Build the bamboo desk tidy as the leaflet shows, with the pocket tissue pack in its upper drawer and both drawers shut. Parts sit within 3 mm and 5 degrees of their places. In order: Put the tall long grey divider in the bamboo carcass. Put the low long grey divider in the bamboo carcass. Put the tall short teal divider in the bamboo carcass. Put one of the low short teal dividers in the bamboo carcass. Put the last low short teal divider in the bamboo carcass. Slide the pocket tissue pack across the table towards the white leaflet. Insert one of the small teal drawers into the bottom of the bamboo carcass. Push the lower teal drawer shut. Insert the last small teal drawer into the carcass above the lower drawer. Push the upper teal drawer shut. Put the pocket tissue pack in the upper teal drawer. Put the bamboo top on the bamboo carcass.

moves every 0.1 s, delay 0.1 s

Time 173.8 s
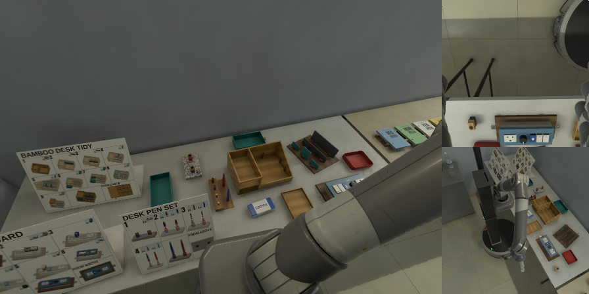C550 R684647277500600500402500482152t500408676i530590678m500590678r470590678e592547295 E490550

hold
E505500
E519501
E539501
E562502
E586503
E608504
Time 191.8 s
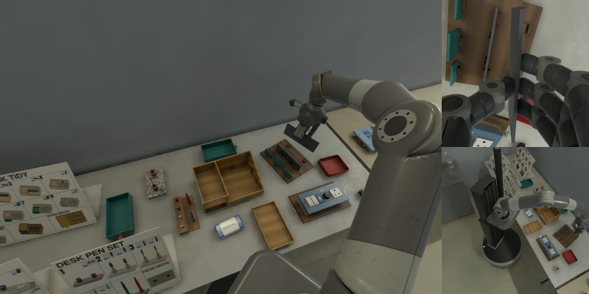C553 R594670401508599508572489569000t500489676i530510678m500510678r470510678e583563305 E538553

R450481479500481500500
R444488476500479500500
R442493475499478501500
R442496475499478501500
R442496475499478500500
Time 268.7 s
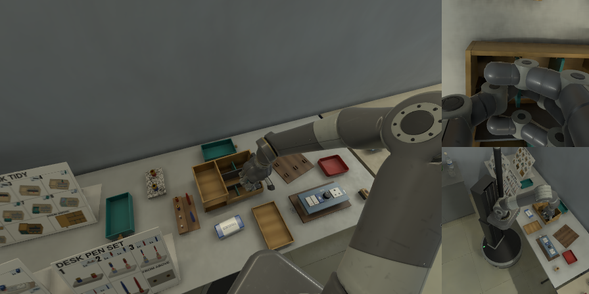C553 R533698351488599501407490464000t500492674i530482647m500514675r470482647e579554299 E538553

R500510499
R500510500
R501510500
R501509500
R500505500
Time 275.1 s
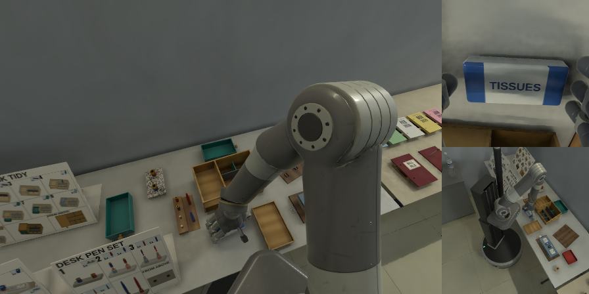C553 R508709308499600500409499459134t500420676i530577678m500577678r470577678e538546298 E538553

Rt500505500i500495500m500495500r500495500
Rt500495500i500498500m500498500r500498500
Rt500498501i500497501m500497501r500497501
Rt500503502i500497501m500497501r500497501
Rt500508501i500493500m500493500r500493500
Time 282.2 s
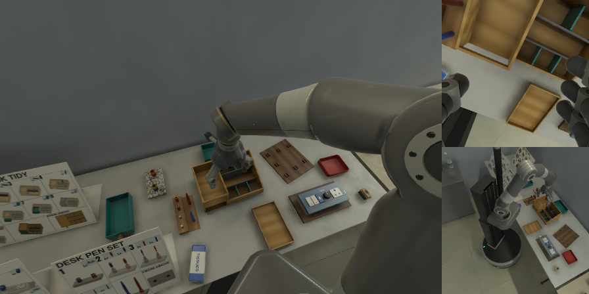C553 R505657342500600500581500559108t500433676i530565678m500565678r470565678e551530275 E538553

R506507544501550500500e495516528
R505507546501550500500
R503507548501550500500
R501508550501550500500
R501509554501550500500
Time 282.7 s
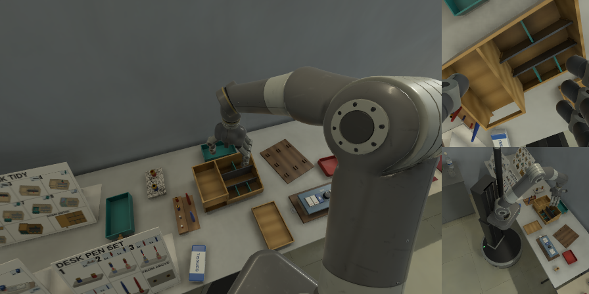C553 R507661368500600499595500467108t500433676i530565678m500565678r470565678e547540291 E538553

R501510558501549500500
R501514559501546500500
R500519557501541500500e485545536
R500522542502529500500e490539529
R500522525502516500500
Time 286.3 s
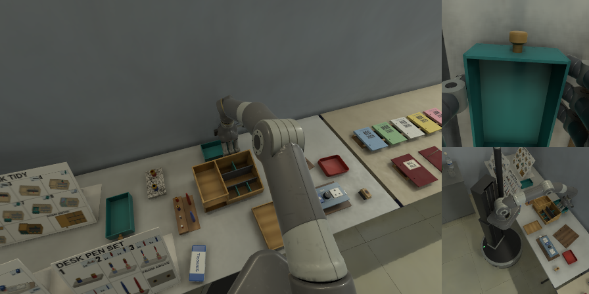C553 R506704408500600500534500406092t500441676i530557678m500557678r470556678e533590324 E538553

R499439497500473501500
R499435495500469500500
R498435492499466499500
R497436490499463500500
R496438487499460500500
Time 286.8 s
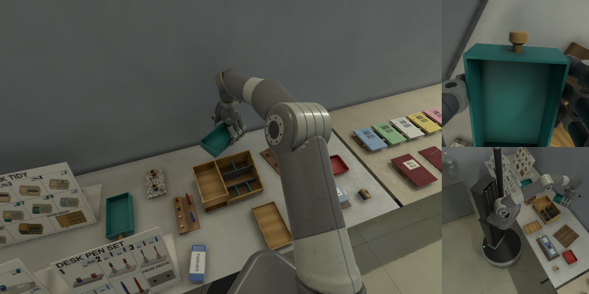C553 R505671405500600501579501439092t500441676i530557678m500557678r470556678e537571317 E538553

R495439483499458500500e511472482
R492444479499459500500
R492452476499461500500
R491461472499464500500
R490470469499467500500
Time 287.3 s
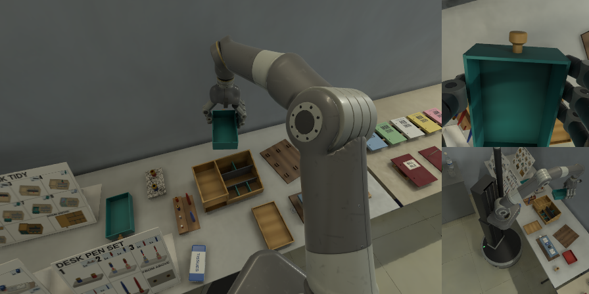C553 R502641395499600501599500511092t500441676i530557678m500557678r470556678e542555306 E538553

R489478466499468500500
R487486464499467500500
R486493457499463500500
R485497448499457500500
R486498441499453499500e511478468
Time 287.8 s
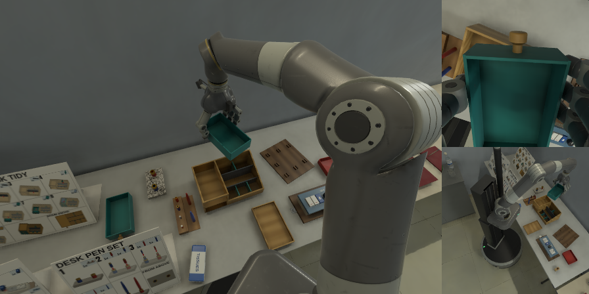C553 R495633374499600501571500571092t500441676i530557678m500557678r470556678e545541293 E538553

R488498438499451499500
R492498438499450500500
R495498437499450500500
R499498438499453500500
R502499443499457499500
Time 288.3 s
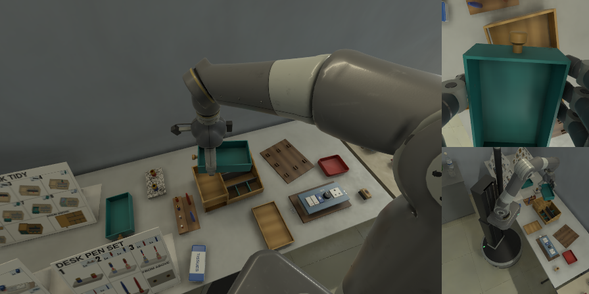C553 R490632343499600501492499600092t500441676i530557678m500557678r470556678e550529271 E538553

R504499448498460499500
R505499453498465499500
R507499457499469500500
R507500458499471500500
R507505455499469500500e479501445
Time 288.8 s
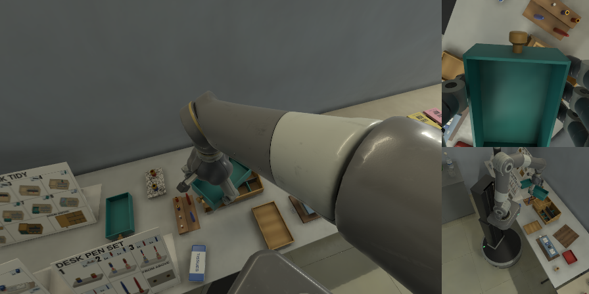C553 R493632313500600501424499564092t500441676i530557678m500557678r470556678e543521240 E538553

R507513453499467500500e488504451
R507524458499467500500
R506535466499468499500
R504547478499469499500
R502553488500471500500
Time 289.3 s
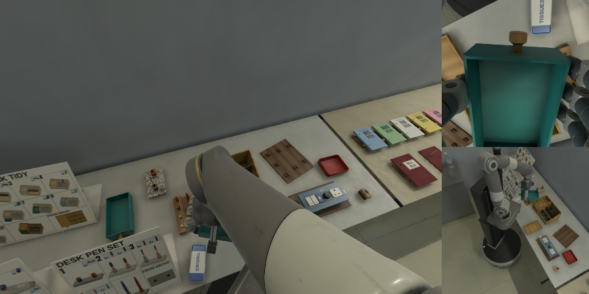C553 R497646292501600500400500507092t500441676i530557678m500557678r470556678e537523219 E538553

R501549495500476500500
R500542498500481500500
R499538500500484501500
R499534500501489501500e504509552
R499527501501494501500e497509538
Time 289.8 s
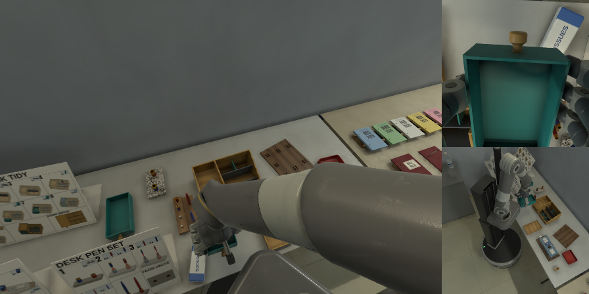C553 R497671289501600499405500468092t500441676i530557678m500557678r470556678e544522250 E538553

R498515500501497501500e497506520
Re499502505
hold
hold
R503510502
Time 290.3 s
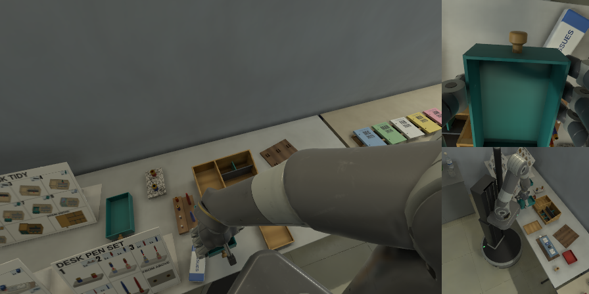C553 R497677289500600500407500464092t500441676i530557678m500557678r470556678e543525261 E538553

R505523503
R507536505
R510544506501500500500
R513546506
R514543507502501500500e464524529
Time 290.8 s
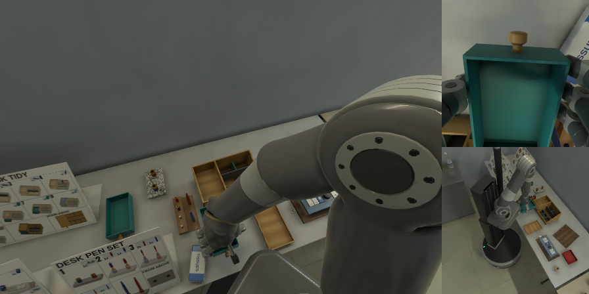C553 R500692291500600500407500464092t500441676i530557678m500557678r470556678e537532277 E538553

R514532507e470519519
R513519507501500500500e479511508
R509508505
hold
hold
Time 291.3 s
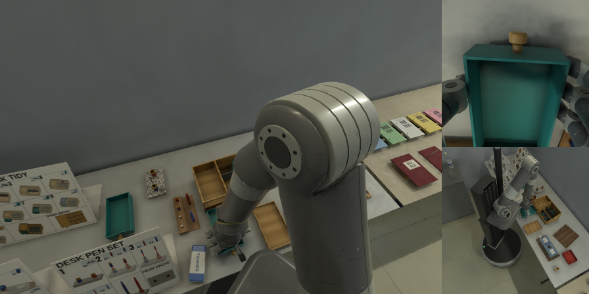C553 R507707295500600500407500464092t500441676i530557678m500557678r470556678e524541287 E538553

hold
hold
R499499502
R498499503
R498500505
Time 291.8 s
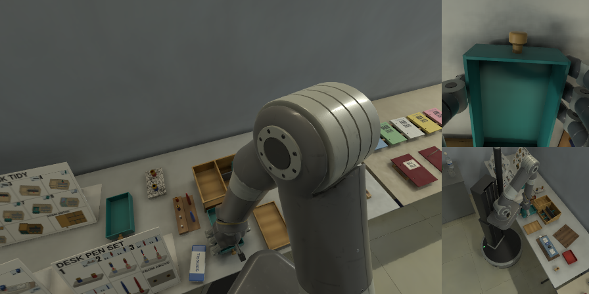C553 R507707295500600501407500464092t500441676i530557678m500557678r470556678e524541287 E538553

R498500506
R497499507
R497499509
R494499516
R492500523
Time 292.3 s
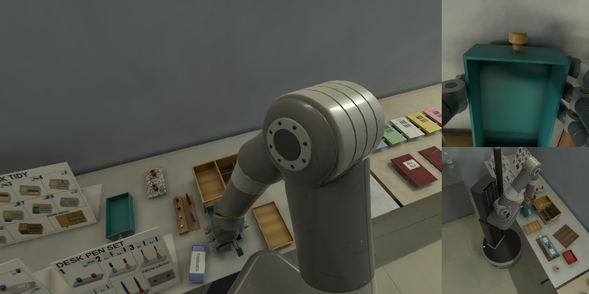C553 R505707299500600501407500464092t500441676i530557678m500557678r470556678e527542290 E538553

R490500527
R489500528
R490500527
R491499525
R495499515
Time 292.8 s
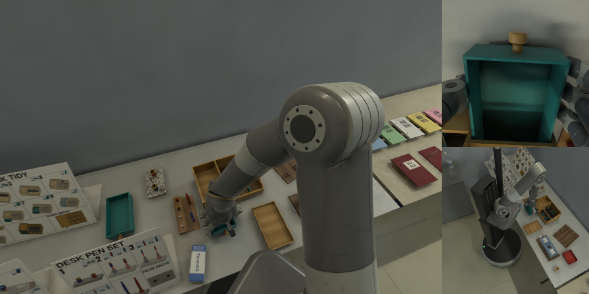C553 R499707314500600501407501464092t500441676i530557678m500557678r470556678e535547298 E538553

hold
R500499500
R500499500501500500500
hold
hold
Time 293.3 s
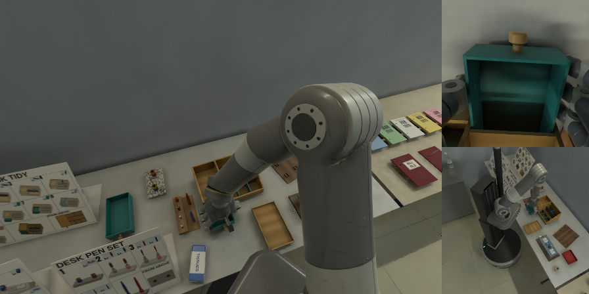C553 R498707316500600501407501464092t500441676i530557678m500557678r470556678e536548299 E538553

R500500500t500519499i500489500m500489500r500490500
Rt500506500i500496500m500496500r500497500
Rt500499500i500501500m500501500r500501500
Rt500498500i500502500m500502500r500502500
Rt500497500i500503500m500503500r500503500
Rt500497500i500504500m500504500r500504500
Rt500492500i500508500m500508500r500508500
Rt500494500
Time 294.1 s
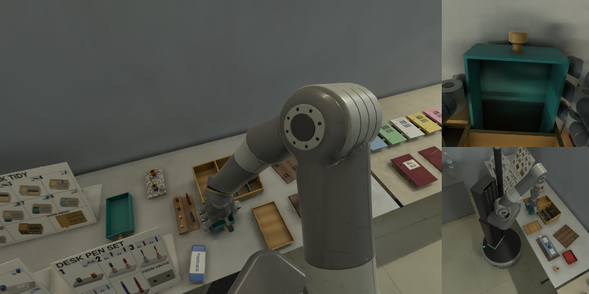C553 R498707317500600501407501464099t500437676i530560678m500560678r470560678e536548299 E538553

Ri500504500
hold
hold
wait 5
R501499498
R504499491499500502500
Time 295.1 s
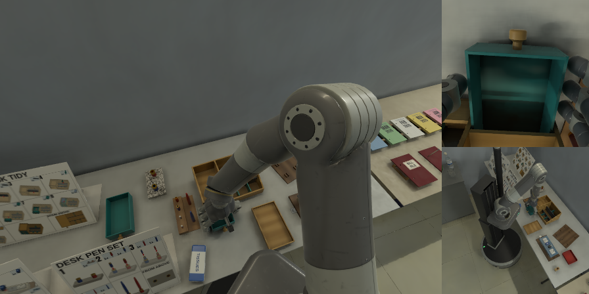C553 R498707317500600501407501464111t500431676i530566678m500566678r470566678e536548299 E538553

R507499482498500503500
R510499473497501504500
R509498470497501505500
R500497473497500507500
R488496479497499508500
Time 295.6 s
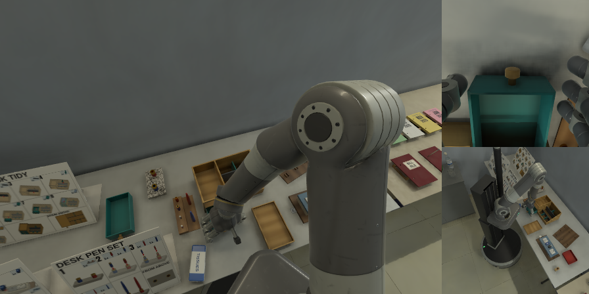C553 R502707306494600498406494465112t500431676i530566678m500566678r470566678e539545296 E538553

R482496491498498508500
R482497501500496507500
R488499507503493505500
R494501510506491503500
R496501511507490503500
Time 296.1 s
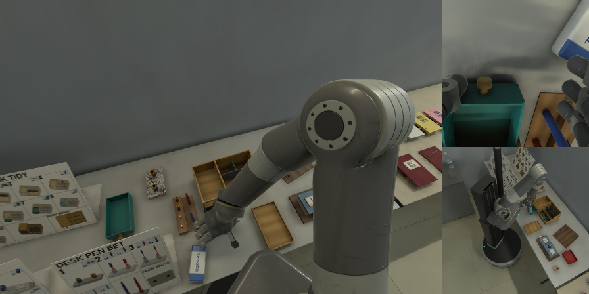C553 R494705303482598498411482457112t500431676i530566678m500567678r470566678e542545296 E538553

R496501511507490502500
R497501511507490501500
R497501511508490501500
R497501512508490501500
R497501513509489501500e466501484
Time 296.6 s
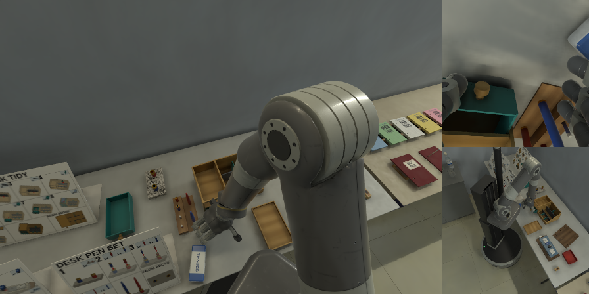C553 R492706309478597506422486439112t500431676i530566678m500567678r470566678e526543290 E538553

R498502513509490500500
R499502511507492499500
R498501508505494500500
R499501505503497500500
hold
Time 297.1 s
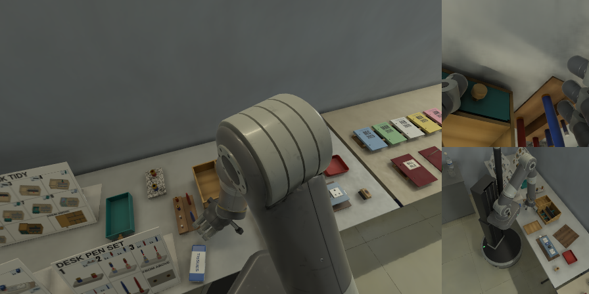C553 R491707314475596514433494426111t500432676i530566678m500566678r470566678e513544285 E538553

hold
hold
R503491494t500495500i500503500m500502500r500503500
R505482487t500494500m500503500
R504483488t500496500i500503500
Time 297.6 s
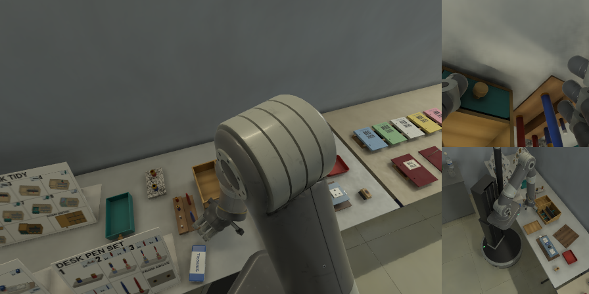C553 R492704313476596515433494426113t500431676i530568678m500567678r470568678e513543282 E538553

R502488495
R500491499
R500491499499501499500
R501491498
R500491499
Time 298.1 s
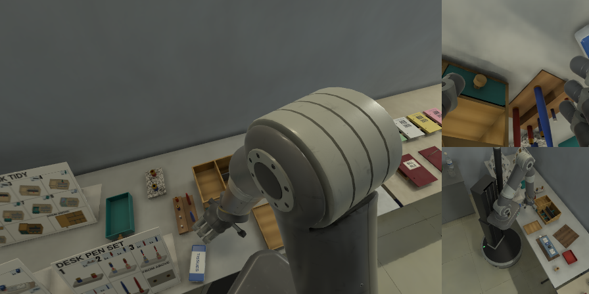C553 R492698310476596515432495427118t500428676i530569678m500569678r470569678e520536278 E538553

R500491498
R501490498
R501491498499501499500
R500492498
R500491500
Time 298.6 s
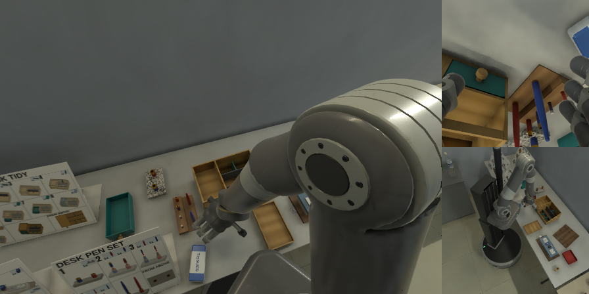C553 R493693310478596515431495428118t500428676i530569678m500569678r470569678e530533276 E538553

R500492500
R499491501e529501508
R498490501500501500500e530502507
R498490502e523501502
R498491501499501499500e515500499
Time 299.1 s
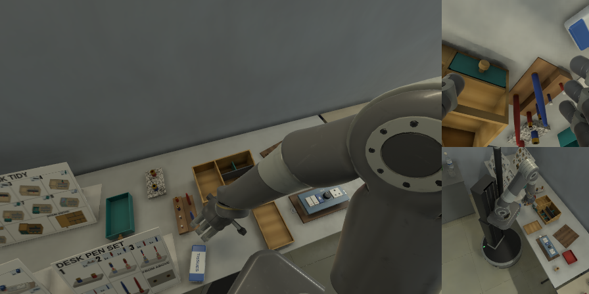C553 R492687310478596515430495428118t500428676i530569678m500569678r470569678e546532279 E538553

R498491500e511499498
R498491501e510498497
R499490501499501500500e508498496
R499491501
R498491501
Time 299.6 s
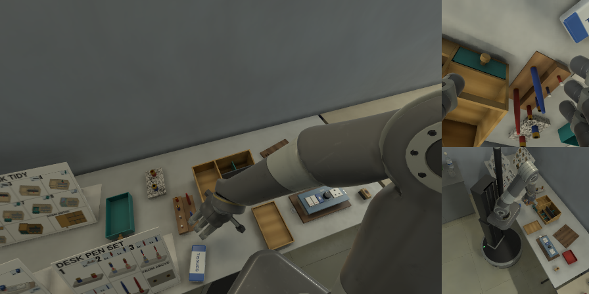C553 R491683310480597514429495429118t500428676i530569678m500569678r470569678e552531277 E538553

R497490501499501499500
R491481505499502498500
R482471511498504497500
R472471516497505497500
R464478520496505497500
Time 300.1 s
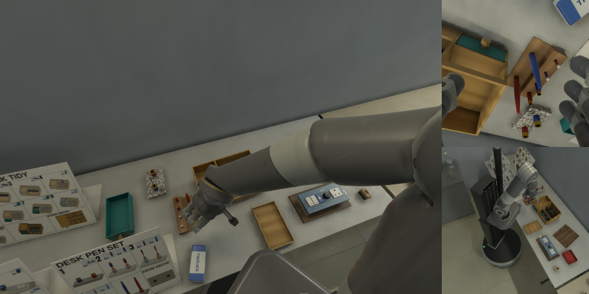C553 R485671314484598513426496433118t500428676i530569678m500569678r470569678e556530275 E538553

R459488524496505496500
R458496525496506496500
R454502525496506496500
R448505524495507496500
R444508519495508496500
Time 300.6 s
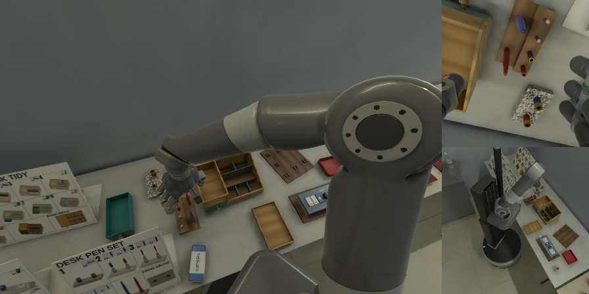C553 R462668327492600505419497441118t500428676i530569678m500569678r470569678e545540291 E538553

R442509512496507495500
R442508502496507496500
R442508493496507497500
R445509484496507497500
R447509475495507497500
